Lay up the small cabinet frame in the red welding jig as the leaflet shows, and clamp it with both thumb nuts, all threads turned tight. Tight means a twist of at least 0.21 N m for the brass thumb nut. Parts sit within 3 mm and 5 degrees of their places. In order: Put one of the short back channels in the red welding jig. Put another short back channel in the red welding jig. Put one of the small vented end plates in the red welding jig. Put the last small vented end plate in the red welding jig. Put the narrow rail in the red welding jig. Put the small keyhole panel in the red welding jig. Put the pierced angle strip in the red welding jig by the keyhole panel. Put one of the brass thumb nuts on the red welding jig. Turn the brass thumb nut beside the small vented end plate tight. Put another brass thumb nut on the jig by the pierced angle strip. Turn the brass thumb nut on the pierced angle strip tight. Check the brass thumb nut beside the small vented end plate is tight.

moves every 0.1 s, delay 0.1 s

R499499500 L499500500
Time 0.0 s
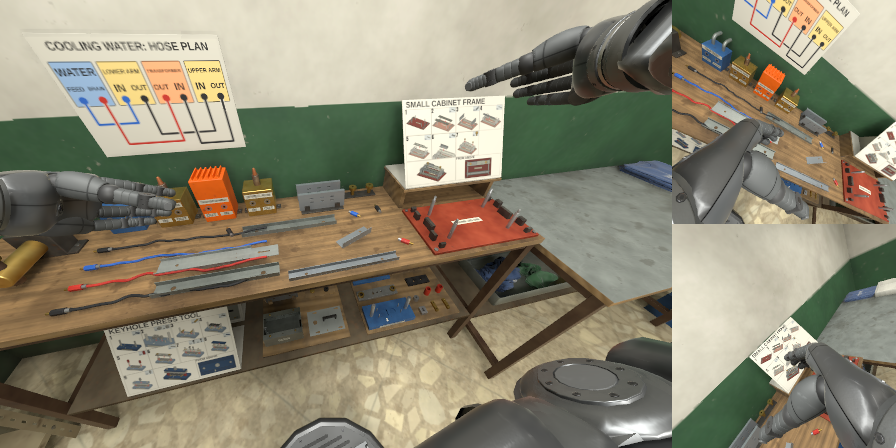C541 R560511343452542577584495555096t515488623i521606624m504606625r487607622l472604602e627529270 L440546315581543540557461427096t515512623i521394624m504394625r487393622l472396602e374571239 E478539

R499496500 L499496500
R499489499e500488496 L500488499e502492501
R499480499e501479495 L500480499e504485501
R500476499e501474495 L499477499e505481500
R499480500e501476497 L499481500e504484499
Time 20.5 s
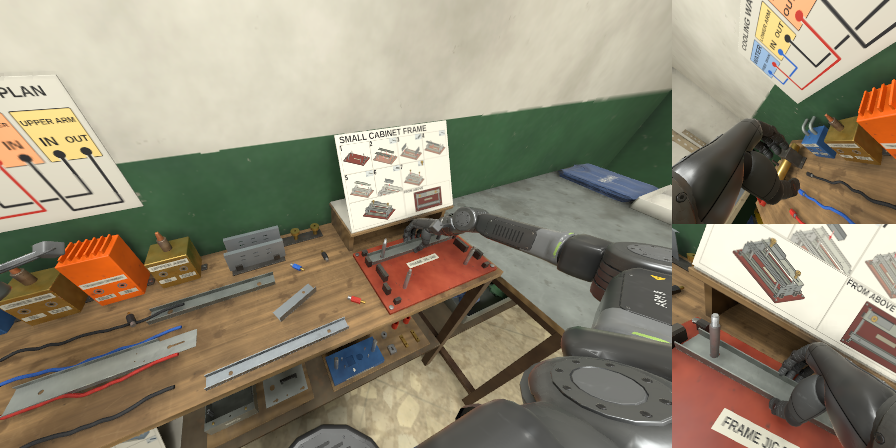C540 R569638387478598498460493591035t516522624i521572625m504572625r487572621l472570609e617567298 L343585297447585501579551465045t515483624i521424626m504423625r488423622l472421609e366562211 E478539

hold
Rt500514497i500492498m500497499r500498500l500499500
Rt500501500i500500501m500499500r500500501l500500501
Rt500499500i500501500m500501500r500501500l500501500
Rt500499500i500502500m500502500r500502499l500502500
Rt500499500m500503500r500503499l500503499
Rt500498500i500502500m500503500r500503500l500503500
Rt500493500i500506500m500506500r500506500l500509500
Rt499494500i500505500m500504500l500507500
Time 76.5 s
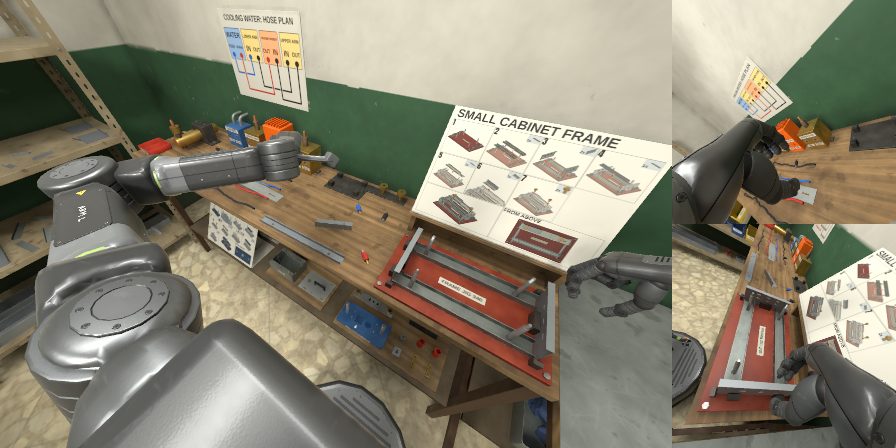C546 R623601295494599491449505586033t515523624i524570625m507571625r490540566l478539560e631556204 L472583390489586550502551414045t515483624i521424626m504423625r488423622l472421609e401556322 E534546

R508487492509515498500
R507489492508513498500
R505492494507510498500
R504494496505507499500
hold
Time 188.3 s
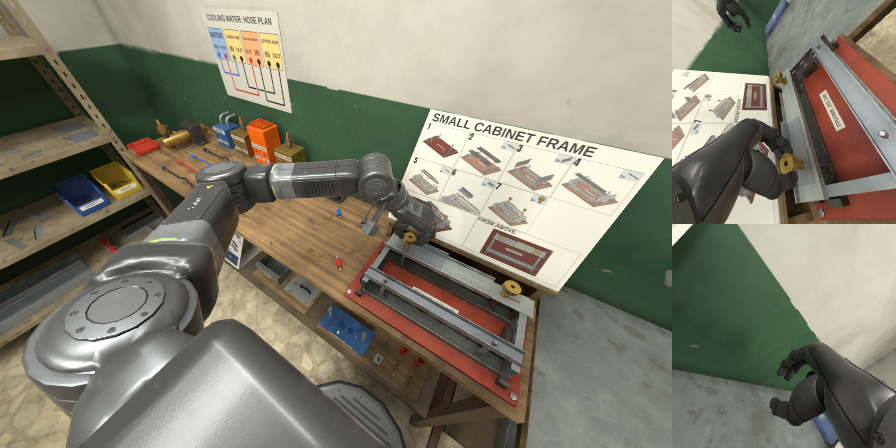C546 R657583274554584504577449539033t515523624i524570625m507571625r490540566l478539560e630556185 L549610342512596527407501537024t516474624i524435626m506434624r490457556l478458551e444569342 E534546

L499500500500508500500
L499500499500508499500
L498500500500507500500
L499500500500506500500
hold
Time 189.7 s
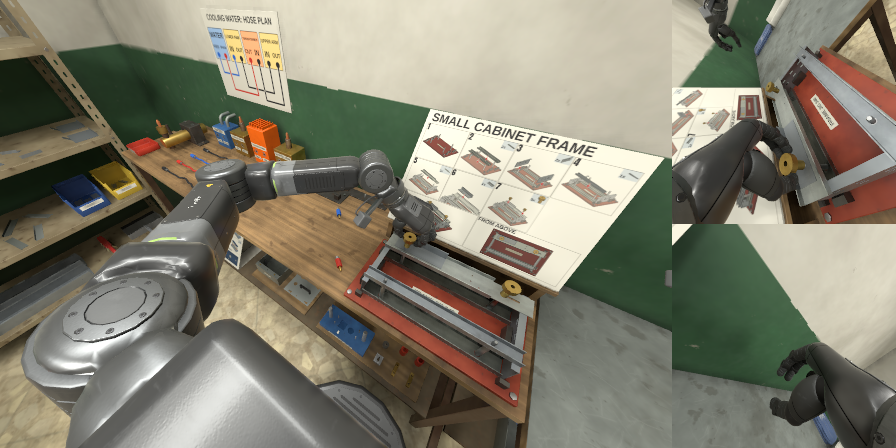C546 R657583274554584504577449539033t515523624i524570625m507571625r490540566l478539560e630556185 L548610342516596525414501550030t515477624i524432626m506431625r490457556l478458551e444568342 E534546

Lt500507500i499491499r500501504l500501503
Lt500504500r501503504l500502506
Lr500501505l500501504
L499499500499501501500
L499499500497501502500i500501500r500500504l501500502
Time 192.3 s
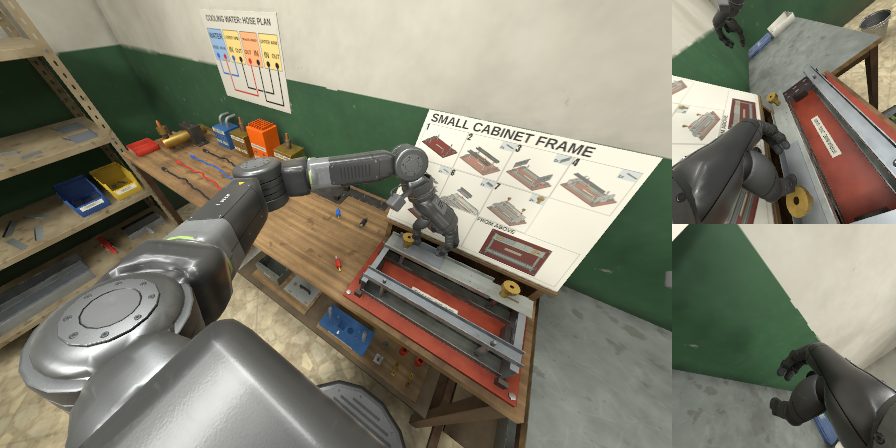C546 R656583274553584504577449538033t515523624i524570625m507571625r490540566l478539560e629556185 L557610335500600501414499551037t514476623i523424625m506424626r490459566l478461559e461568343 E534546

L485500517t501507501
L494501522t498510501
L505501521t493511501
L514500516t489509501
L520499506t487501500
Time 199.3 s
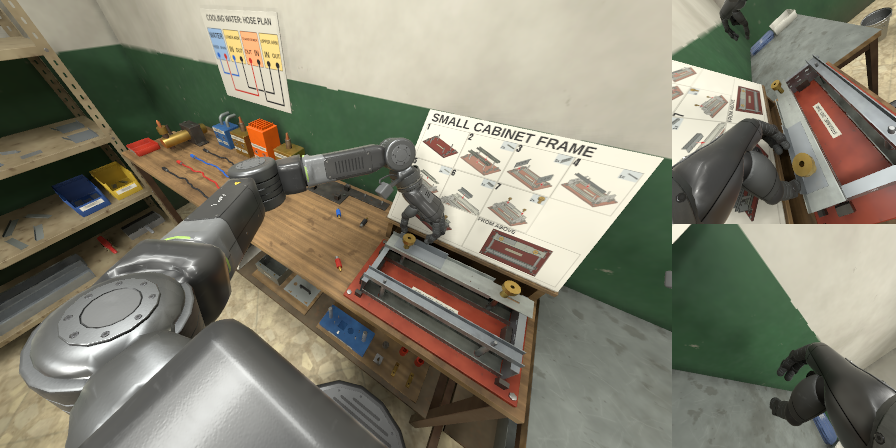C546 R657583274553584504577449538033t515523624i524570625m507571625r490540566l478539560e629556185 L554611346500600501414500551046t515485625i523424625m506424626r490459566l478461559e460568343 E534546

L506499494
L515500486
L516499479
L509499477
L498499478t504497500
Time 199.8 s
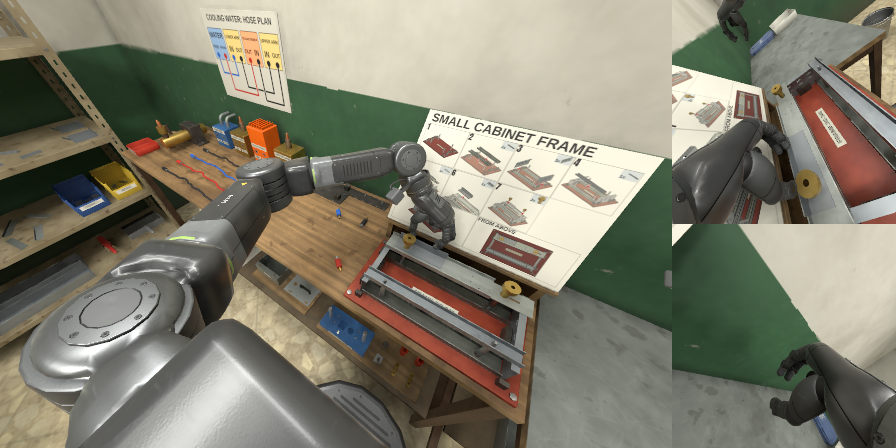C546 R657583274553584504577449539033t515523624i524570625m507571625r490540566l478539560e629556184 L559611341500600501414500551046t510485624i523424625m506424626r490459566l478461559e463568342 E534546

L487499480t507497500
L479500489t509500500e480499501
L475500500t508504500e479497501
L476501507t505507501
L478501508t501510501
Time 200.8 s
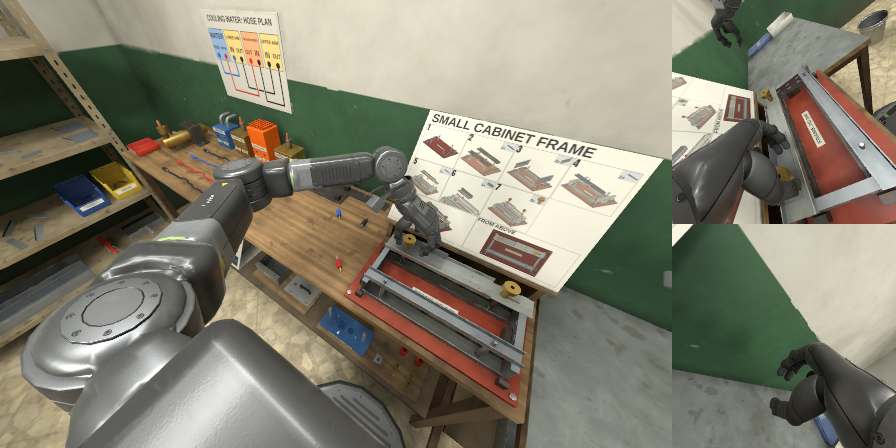C546 R657584274553584504577449539033t515523624i524570625m507571625r490540566l478539560e630557185 L548611337500600501414500551045t516484624i523424625m506424626r490459566l478461559e453568343 E534546

L502499503
L508499513
L515499519
L519499516t499499500
L521499510
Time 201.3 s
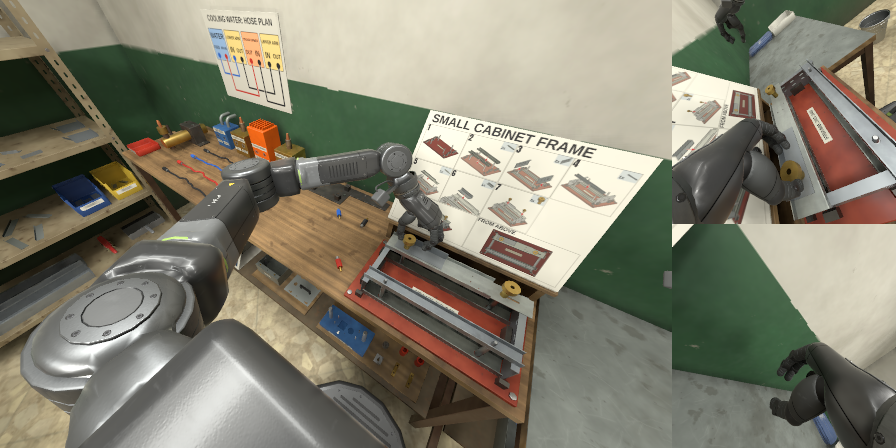C546 R657583274554584504577449539033t515523624i524570625m507571625r490540566l478539560e630557185 L553611342500600500414500551049t519488625i523424625m506424626r490459566l478461559e457568343 E534546

L521498506t496492499
L516498504t498490499
L507499502t500495500
Lt501500500
L498499500
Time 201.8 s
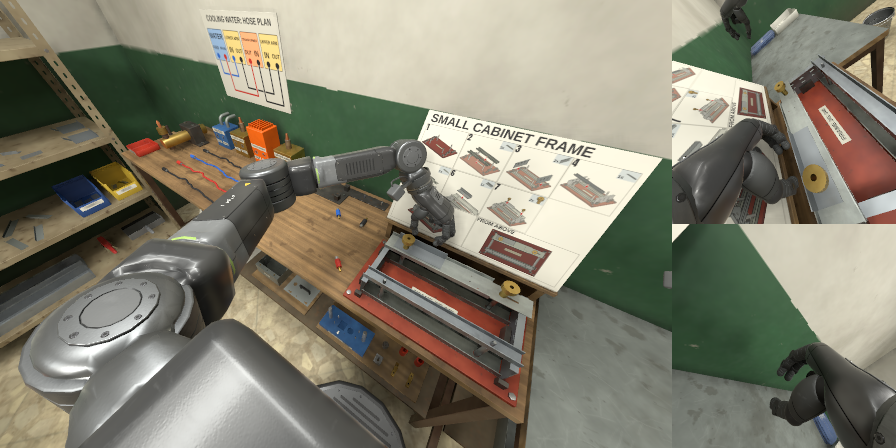C546 R657584274553584504577449539033t515523624i524570625m507571625r490540566l478539560e629557185 L560611345500600500414500551041t514480624i523424625m506424626r490459566l478461559e465568343 E534546

Lt501502500
hold
L492499503
L482498506
L475498502
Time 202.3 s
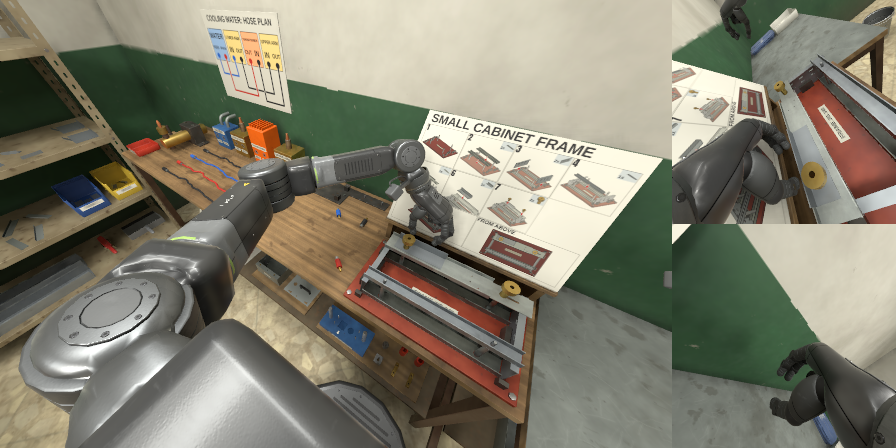C546 R657584274553584504577449539033t515523624i524570625m507571625r490540566l478539560e629557185 L558611346500600501414500551043t515482624i523424625m506424626r490459566l478461559e465568343 E534546

L474498495e475497502
L480499491
L486500490
L493501493500493500500
L497500497500482500500
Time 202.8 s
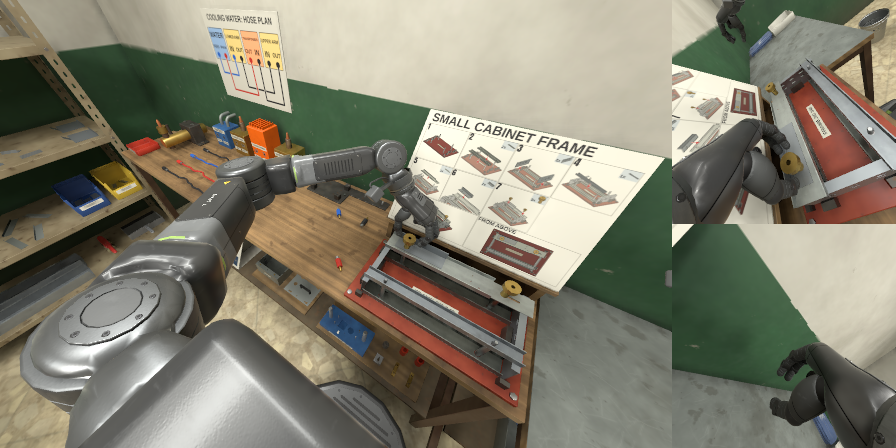C546 R657583274554584504577449538033t515523624i524570625m507571625r490540566l478539560e630556185 L549611343500600501413500550043t515482624i523424625m506424626r490459566l478461559e454567343 E534546

L499499499499470500500
L499498500500462500500
L499499499500457500500e487501498
L499499499500455499500
L499499499500458499500
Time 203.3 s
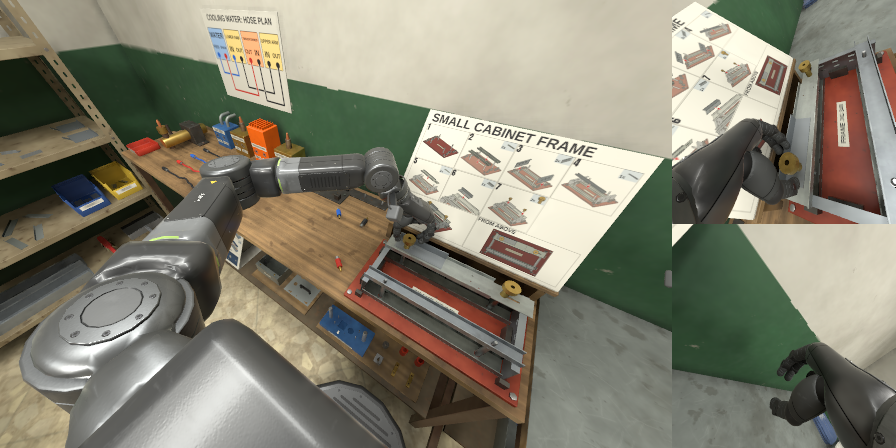C546 R657583274554584504577449539033t515523624i524570625m507571625r490540566l478539560e630557185 L549611343499600500400499493043t515482624i523424625m506424626r490459566l478461559e447567343 E534546

L499499500500466499500
L500499500500477500500
L500499500500489500500
hold
hold
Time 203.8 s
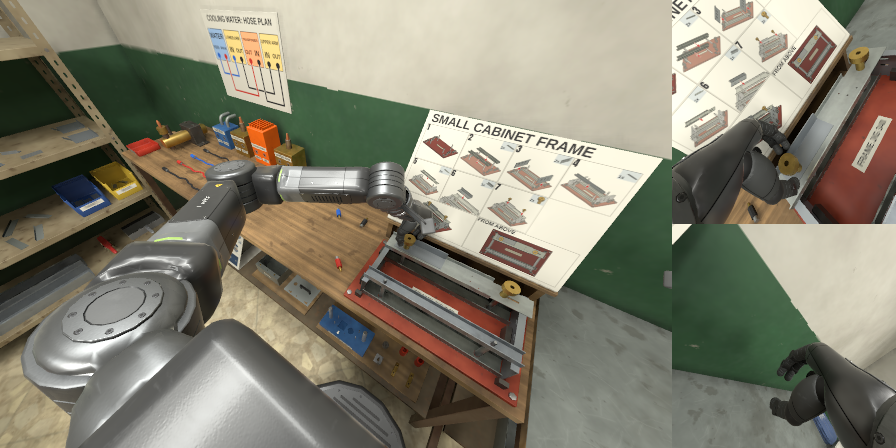C546 R657583274553584504577449539033t515523624i524570625m507571625r490540566l478539560e630557185 L549611343500600500412500452043t515482624i523424625m506424626r490459566l478461559e449569342 E534546

Lt500498500i500502500m500503499
Lt500492500i500508500m500509499
Lt500489500i500511500m500512500
Lt500489500i500511500m500510500
Lt500493498i500503499m500502499
Lt502477492i499508497m500508495r500500497l501500498
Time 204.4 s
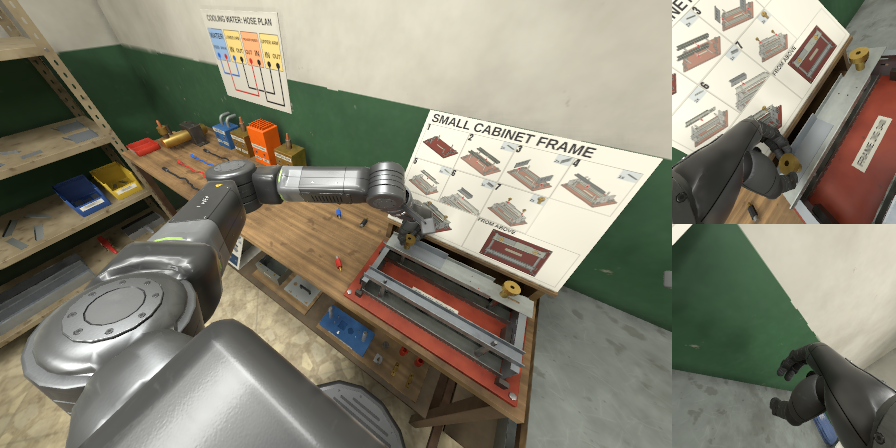C546 R657583274553584504577449539033t515523624i524570625m507571625r490540566l478539560e630557185 L549611343500600500412500452026t515475625i524434626m506434626r490459566l478461559e449569342 E534546

Lt504463484i498515494m499515492
Lt505462483i497517494m499517492r500500497l501500497
L499498500500501500500t505461482i497520493m499520492r500500497
L500498500500508500500l500500498
L500498500500517500500t504464484i498519493m500518492r500500497l500500498
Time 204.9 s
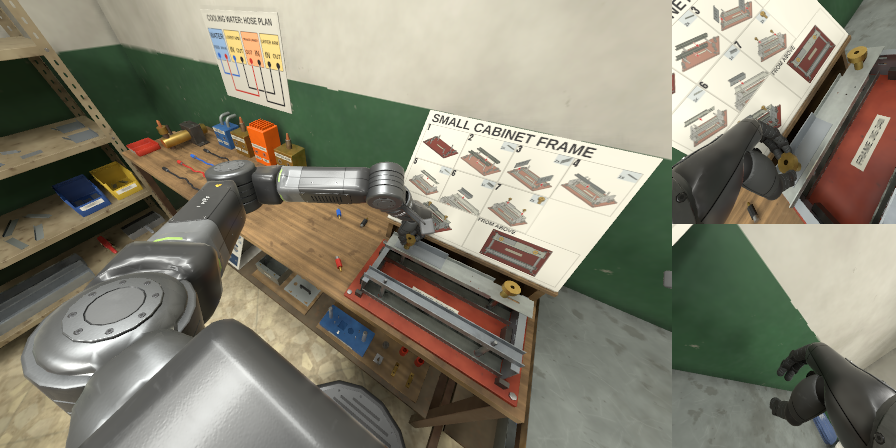C546 R657583274554584504577449539033t515523624i524570625m507571625r490540566l478539560e630557185 L548611343500600500411500454022t515472624i524434625m505435624r490460561l479461556e449569343 E534546

L499499500500528500500t503471489i498514496m501513495l500499498
L499499500500537500500t502475491i498511497m501511496r500499497l500499498
L499499500500541499500t501476492l500499498
L499499499500542499500t501474491i498513496m500512495r500499498l500499498
L499499499500542500500t501471489i498514495m500513494r500499498
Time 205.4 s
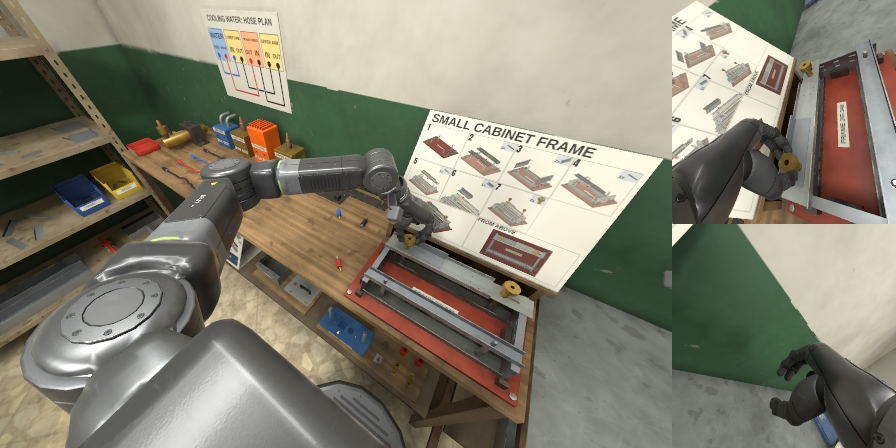C546 R657583274554584504577449539033t515523624i524570625m507571625r490540566l478539560e630557185 L549611343500600500400500508023t516473624i524434625m505435625r490459558l478459552e447567342 E534546

L499499499500543500500t501469488i497515495m500514494l500499499
L499499499500543500500t501470488r499499499
L499498499500542500500r499499499
L499498499500542500500t501469488
L499498499500543500500
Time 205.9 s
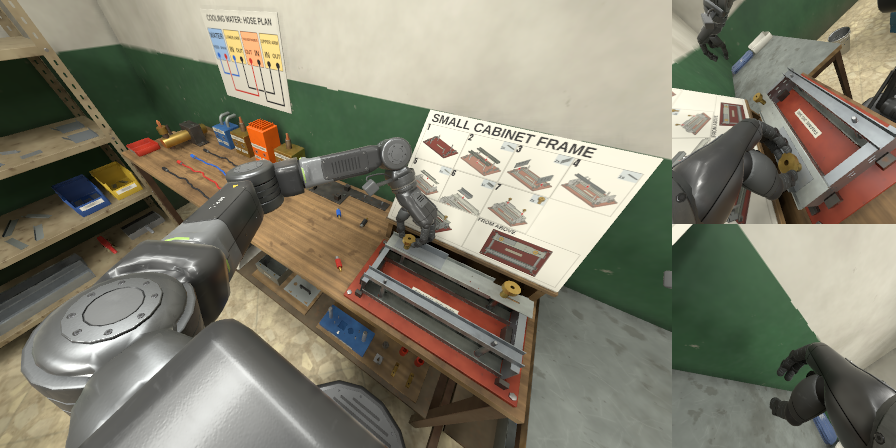C546 R657583274554584504577449539033t515523624i524570625m507571625r490540566l478539560e630557184 L548611343500600500431500572023t516472624i523434625m505435625r490457556l478458551e459569343 E534546

L499498499501543500500
L499498499501541500500
L499498499501534500500e535489495
L499498499500525501500
L499498499501514501500
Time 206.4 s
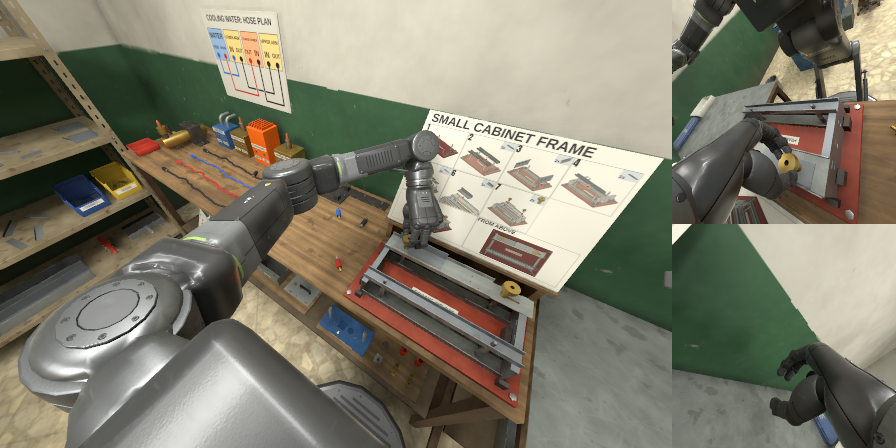C546 R657583274553584504577449539033t515523624i524570625m507571625r490540566l478539560e629556184 L548611343501600500490500600023t516472624i523434625m505435625r489457556l478458551e477567340 E534546

hold
L499498499501501500500
Lt500470488
hold
L499498499501503500500
L499498499501508500500
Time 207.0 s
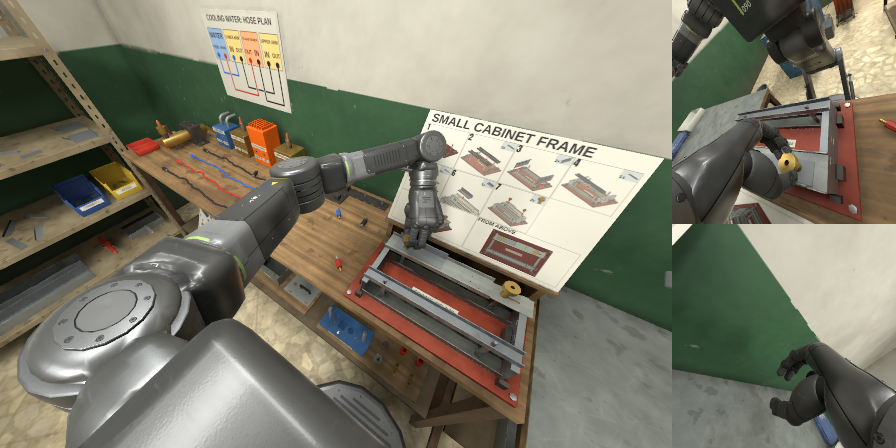C546 R657583274554584504577449539033t515523624i524570625m507571625r490540566l478539560e629556184 L548611343500600500499500600023t516472624i523434625m505435625r489457556l478458551e481566339 E534546

L499498499500514500500
L499498499500519500500t499470488
L499498499500521500500e518488495
L499498499501518500500e516484497
L499498499501512500500
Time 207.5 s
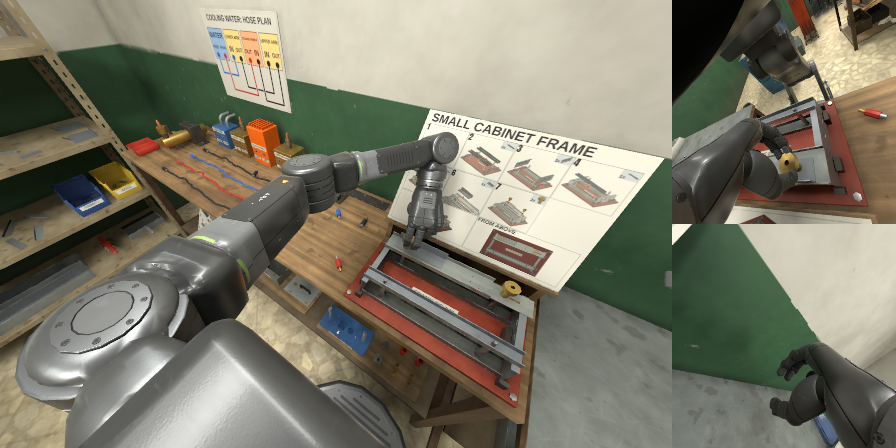C546 R656583274553584504577449539033t515523624i524570625m507571625r490540566l478539560e629556184 L548611342500600500526500597023t516472624i523434625m505435625r489457556l478458551e487563338 E534546

hold
hold
Lt497470488
hold
L499498499500501500500
L499498499500505500500e504493498
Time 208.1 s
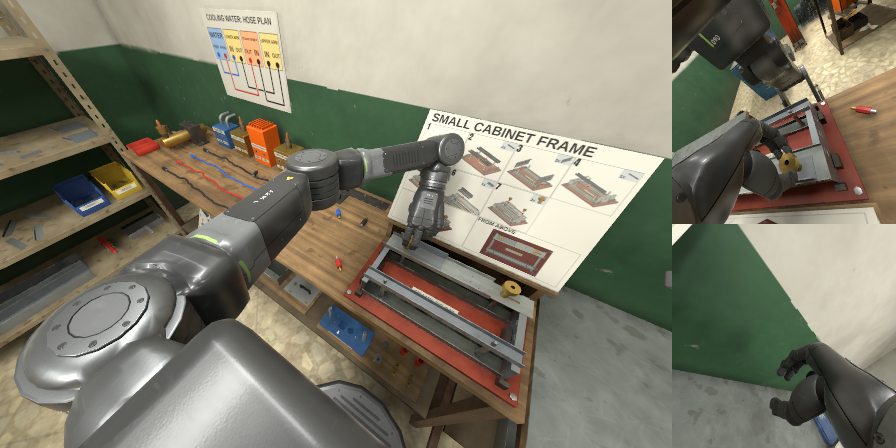C546 R656583274553584504577449539033t515523624i524570625m507571625r490540566l478539560e629556184 L548611342500600500533500595023t516472624i523434625m505435625r489457556l478458551e490561337 E534546

L499498499500511500500e509488497
L499498499501517500500e512484495
L499498499501522500500
L499498499500520500500
L498498499500515500500
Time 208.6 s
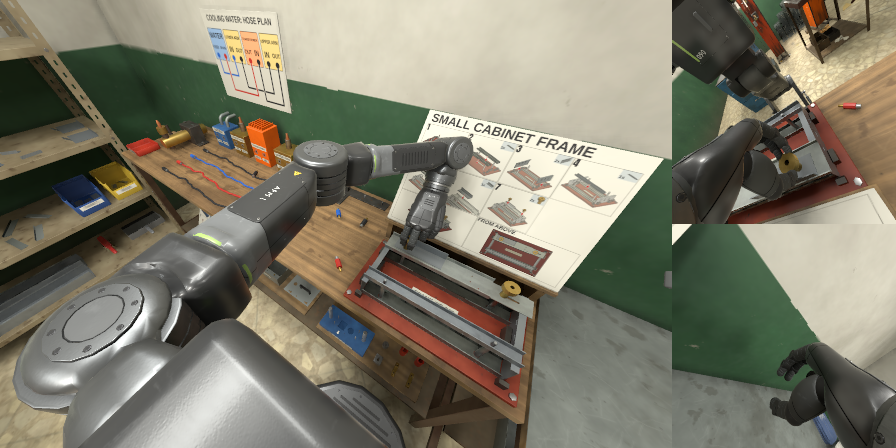C546 R657583274554584504577449539033t515523624i524570625m507571625r490540566l478539560e629556184 L548611343500600501552499586023t517472624i523434625m505435625r489457556l478458551e494556336 E534546

L498498499500509500500
Lt495470488m501513494e505495499
hold
hold
L498498500
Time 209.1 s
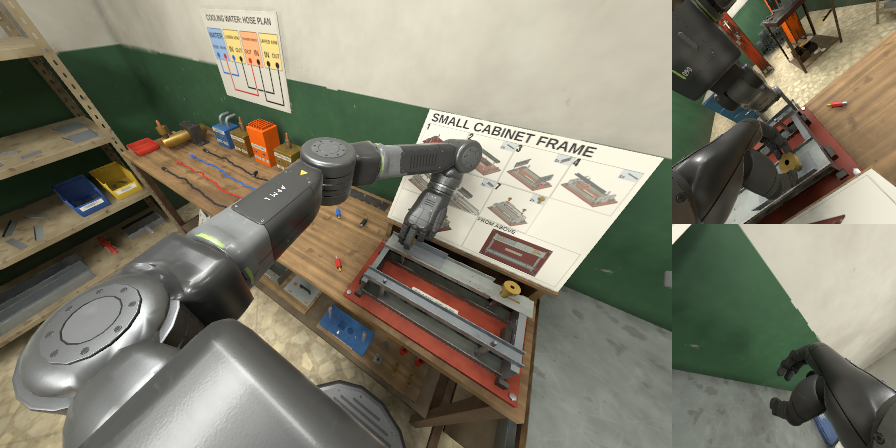C546 R656583274553584504577449539033t515523624i524570625m507571625r490540566l478539560e629556184 L548611342500600500563500578023t517473624i523434625m506435625r489457556l478458551e496555335 E534546

L498498500501503500500
L498498500501508500500
L498498500500515500500e509495496
L498498500500521500500e510490495
L498498500500521500500e510488495
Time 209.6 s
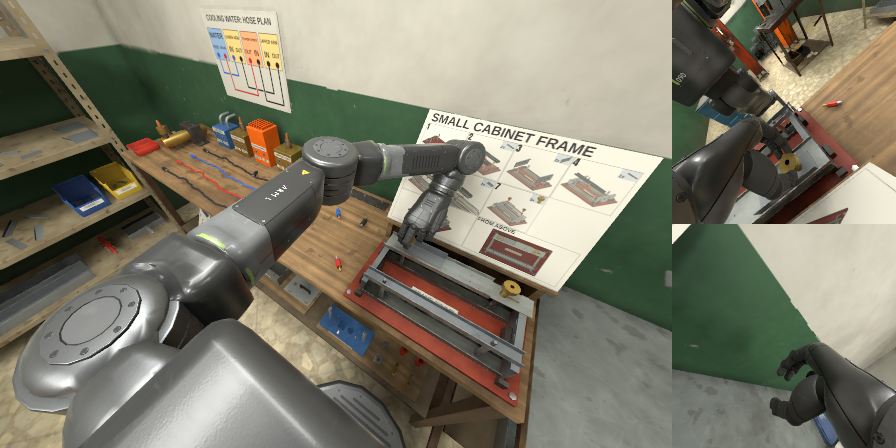C546 R656583274553584504577449539033t515523624i524570625m507571625r490540566l478539560e629556184 L548611343500600500570500571023t516473624i523434625m506435625r489457556l478458551e497554334 E534546

L498498500501518500500
L498498500501512500500t494470488i499515495
L498498500500507500500
hold
hold
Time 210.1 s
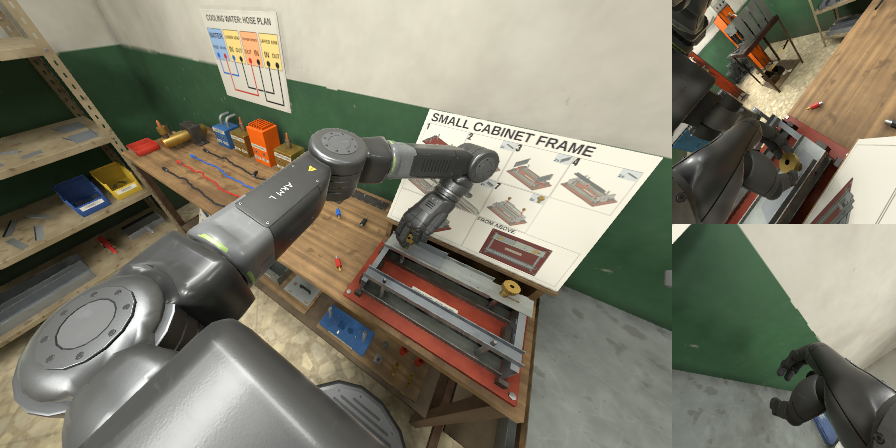C546 R656583274553584504577449539033t515523624i524570625m507571625r490540566l478539560e629556185 L548611343500600500586500552023t517473624i524434625m506435625r489457556l478458551e499551333 E534546

Lt496477493i499512497m500510496
Lt498492498i499504499m500504499
Lt500501500i500499500m500499500
Li500499500
Lt499501500i500498500m500498500
Lt499502500i500498500m500498500
Lt499506500i500495500m500495500r500501501l500501501
Lt498506500m501493500r501503503l500500503
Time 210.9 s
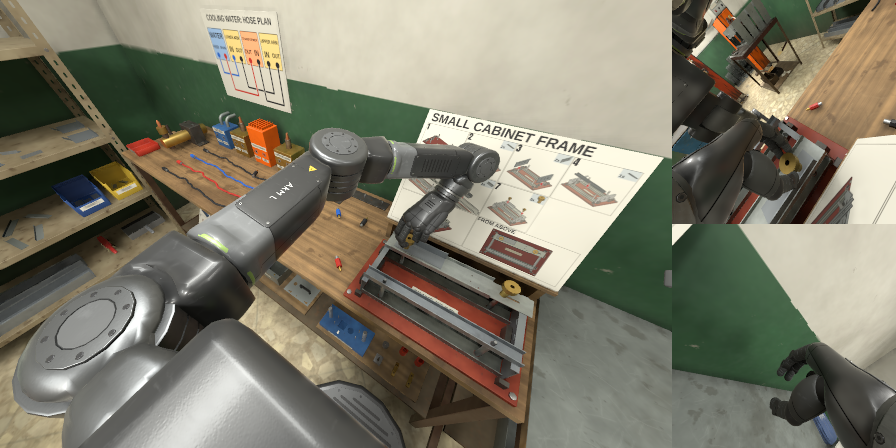C546 R656583274553584504577449539033t515523624i524570625m507571625r490540566l478539560e629556185 L548611343500600500586500551029t517476624i524431625m505432625r489457556l478458551e500550333 E534546

Lt499504500m501495500r500502506l500501504
Lt499501500l501503504
L498499499500498500500r500500503l501502504
L498499500500490500500r500500502l501501503
L498500500500480500500r500500502e496501502
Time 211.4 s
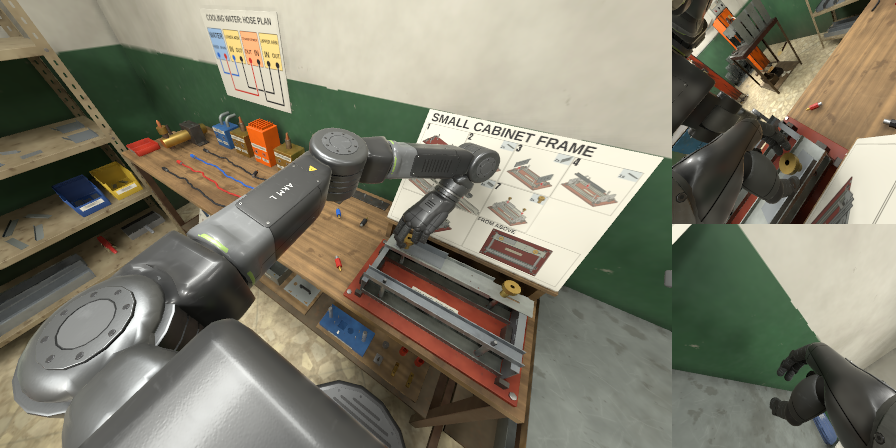C546 R656583274553584504577449539033t515523624i524570625m507571625r490540566l478539560e629556185 L548611343500600500586500551040t515481624i524427625m506426625r490460562l478461556e500550333 E534546

L499500500500467499500r500500502l500500502
L499499500500457499500r500500502
L498499500500451499500r500500502
L498499500500450500500e465503516
L498499500500450500500l501500500
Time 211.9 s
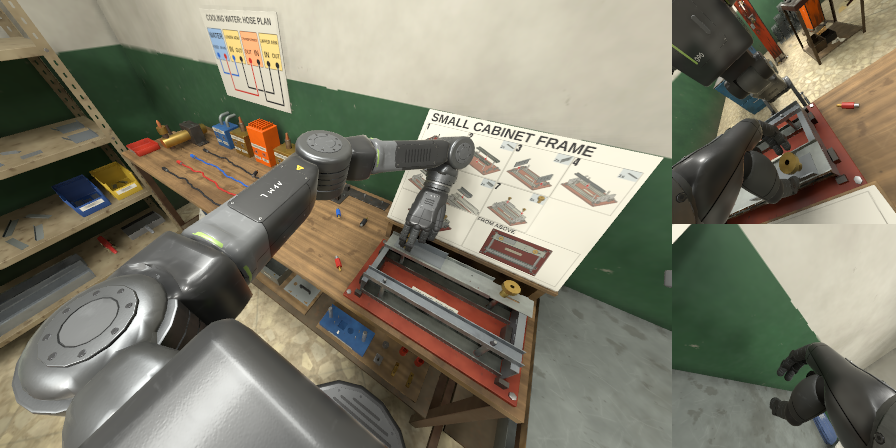C546 R656583274553584504577449539033t515523624i524570625m507571625r490540566l478539560e629556185 L548611343500600501542499591040t515481624i524427625m506426625r490460565l478461559e492553337 E534546

L499498499500450499500e452499515
L498498499500451498500
L498498499500451498500e448496510
L498499500499450499500
L499499500499450499500e456490504
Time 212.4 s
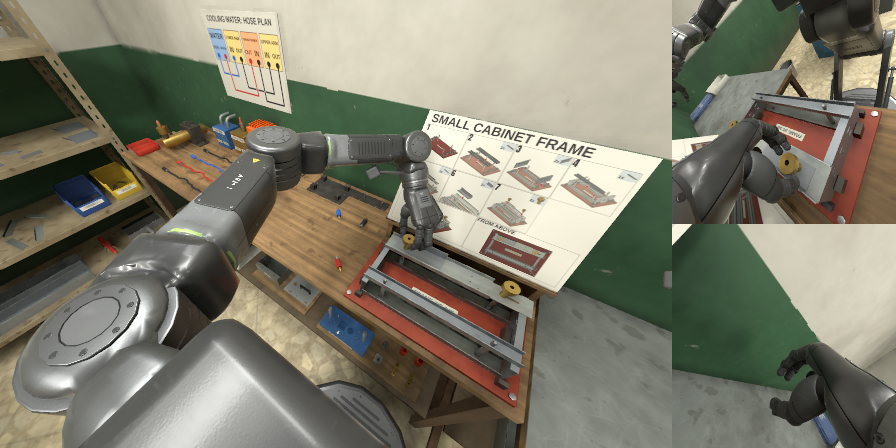C546 R657584274553584504577449539033t515523624i524570625m507571625r490540566l478539560e629557184 L548611343499600501458499591040t515481624i524427625m506426625r490460566l479461559e469553344 E534546

L499499499500451499500
L499499499501453499500e468477499
L499498499501460498500
L499498499500470498500
L499499498499483499500
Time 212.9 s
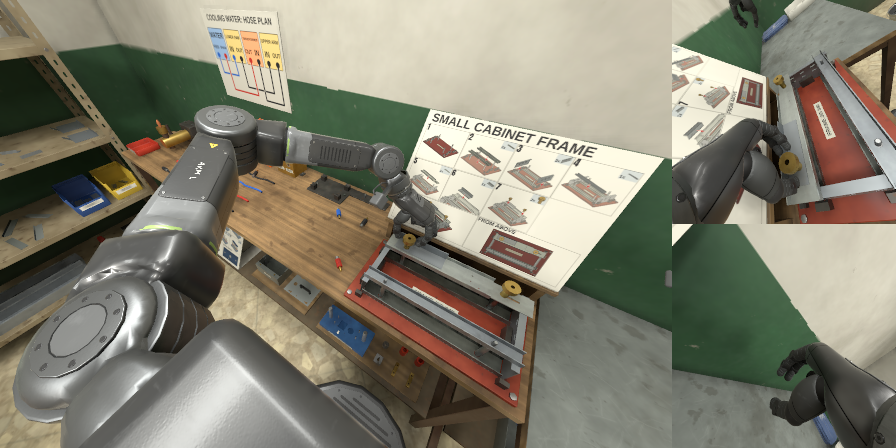C546 R657583274554584504577449538033t515523624i524570625m507571625r490540566l478539560e630556184 L549611343500600501405499531040t515481624i524427625m506426625r490460566l479461559e452544344 E534546

hold
hold
L499499500
hold
hold
Lt500498500i500502500m500502500
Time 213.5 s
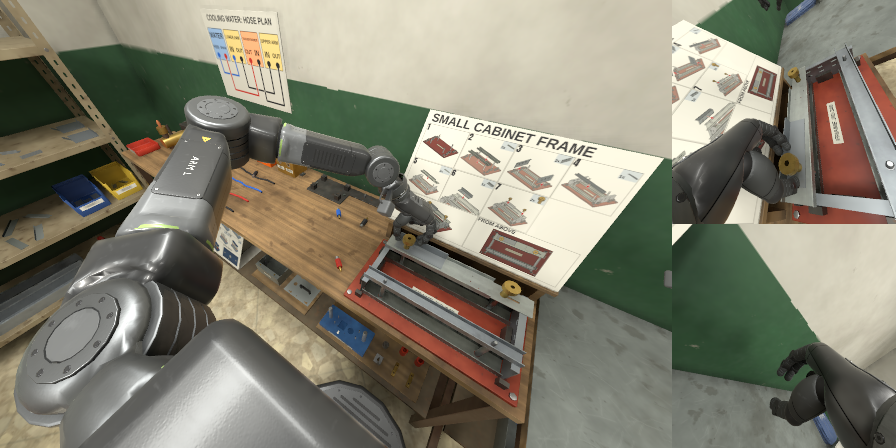C546 R657583274553584504577449539033t515523624i524570625m507571625r490540566l478539560e630557185 L549611343500600500401500517040t515481624i524427625m506426625r490460566l479461559e450541344 E534546

Lt500492500i500508500m500508500
L499500500t500488500i500512500m500512500
Lt500497500i499502500m500502500
Lt501485496i499506498m500505497r500500499l500500499
Lt503469488i498514495m499512494r500500497l500500497
Lt505460481i497520492m499518491
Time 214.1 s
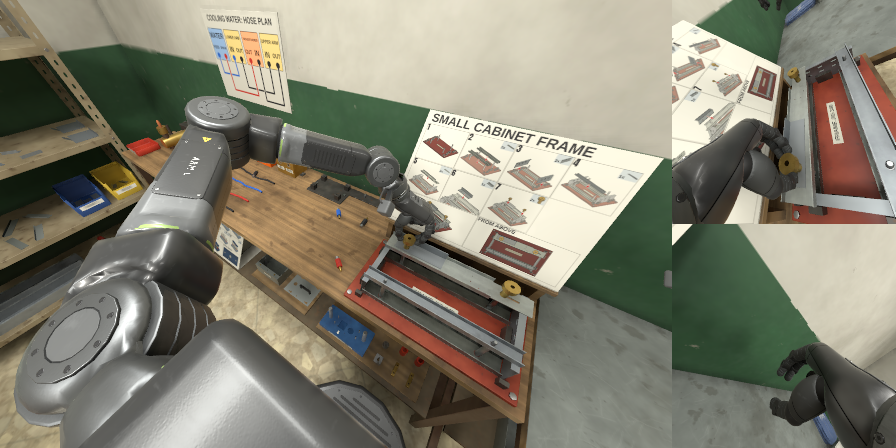C546 R657583274553584504577449539033t515523624i524570625m507571625r490540566l478539560e630556185 L549611343500600500401500517026t515474624i524433625m506433625r490460566l479461559e451541344 E534546

Lr500500497l501500497
Lt505461482i497522492m499520492r500500497
Li497522492l501499498
Lt505461481m500519492r500500497l500499498
Lt505461482i496520493l500500498
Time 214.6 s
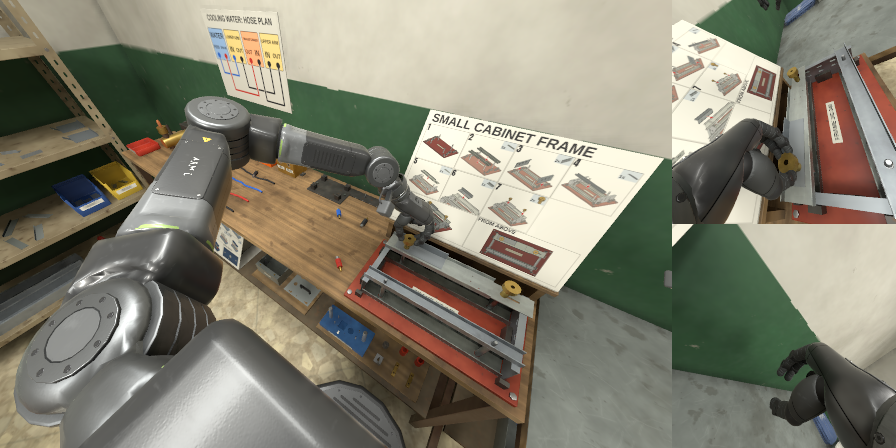C546 R657583274554584504577449539033t515523624i524570625m507571625r490540566l478539560e630556185 L549611343500600500401500517022t515472624i525435625m505435625r490460561l479461555e451542344 E534546

Lt505463483i496519493m500517492r500499497l500500498
L499499500500506500500t505464484i496518494m499517493l500499498
L499499500501513500500t505465485m499516493
L499499500501522500500t504466486i497518494m500515494r500499499l500499499
L499499500500530500500t503467486l500499499e514516502
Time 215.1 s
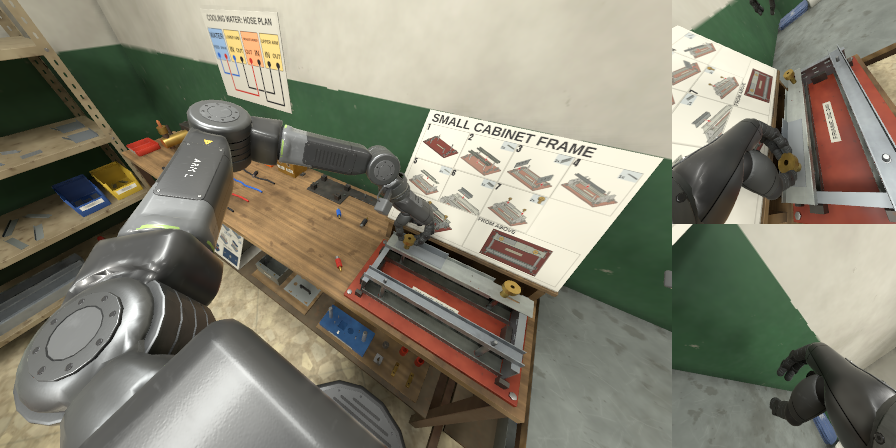C546 R657583274554584504577449539033t515523624i524570625m507571625r490540566l478539560e630556185 L548611343500600500403500525023t516472624i523434625m505435625r490459557l479459552e451543344 E534546

L499499499499535500500t501468486r500499499
L499499498500535500500t497468487m501513494r499499499
L498499497500530500500t493469487m501511495r499498499
L497499496500523501500t489469487i499520493
L496498496500514501500t487470488m501509496
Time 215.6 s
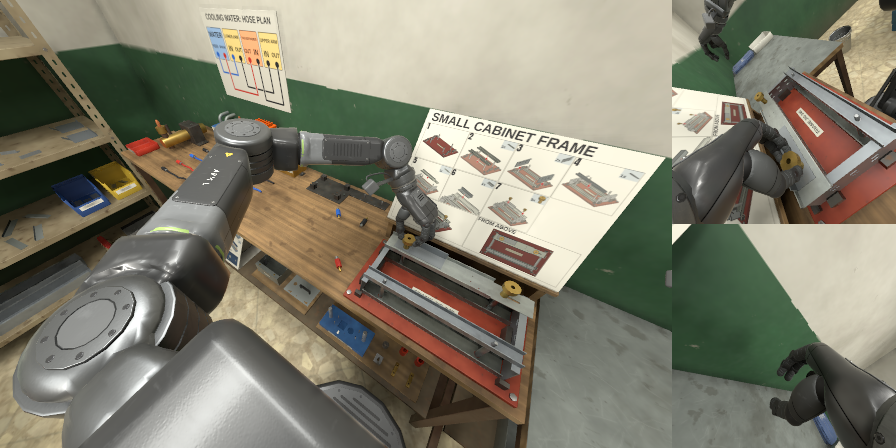C546 R656583273553584504577449539033t515523624i524570625m507571625r490540566l478539560e629556184 L549611343501600500429500570020t527471624i522433626m505438624r490458556l478458551e459551344 E534546

Lt486470488
Lt485470488i498520493
Lt484471488m501508496
Lt483471488i498519494
Lt494483495i499511497m501505498
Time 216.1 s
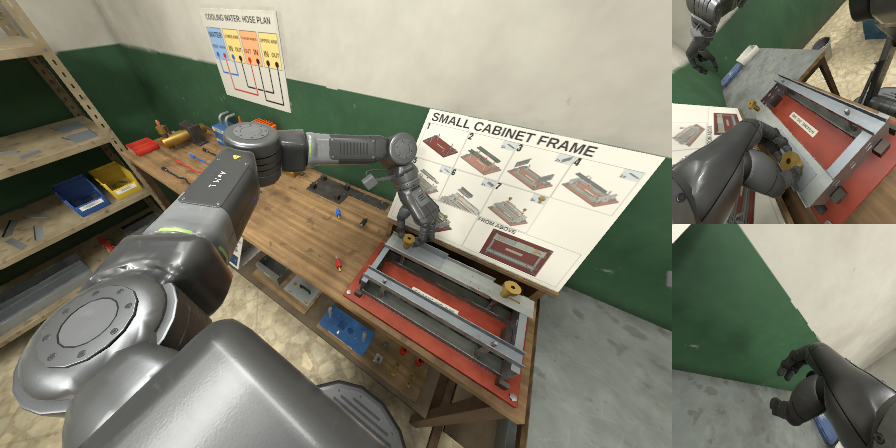C546 R656583273553584504577449539033t515523624i524570625m507571625r490540566l478539560e629556184 L549611343501600501437500577021t525471624i524433626m504438624r490457556l478458551e461552344 E534546

Lt501498500i500501500m501501500
Lt502501500i500499500m500499500
L497499497t501501500i500499500m500499500
Lt501501499i500498499m500499499
Lt500502499i500497499m500499499
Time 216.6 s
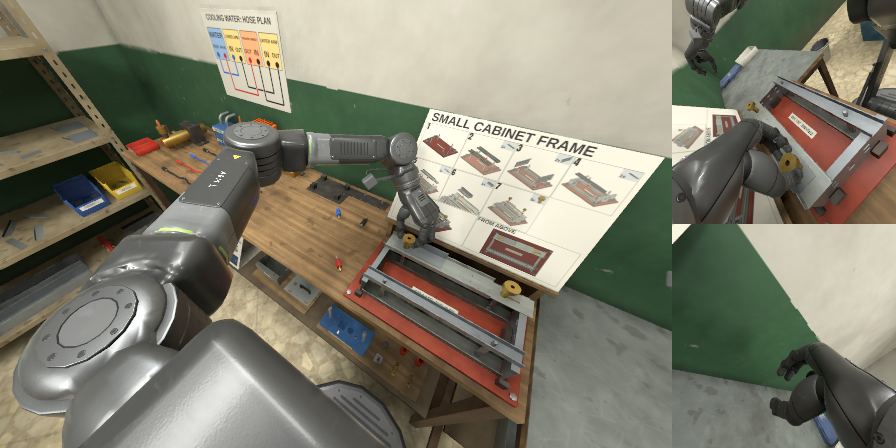C546 R656583273553584504577449538033t515523624i524570625m507571625r490540566l478539560e629556184 L548611342500600500437500578025t525474624i524432626m504435625r490457556l478458551e462552344 E534546

Lt497507500i500493500m501491500r500501502l500501501
Lt493509501i500493500m501487500r500502506l501502505
Lt492506501m502490500r500501504l500501504
Lt494503500m501497500r501503504l501502504
Lt496501500r500502504l501502503
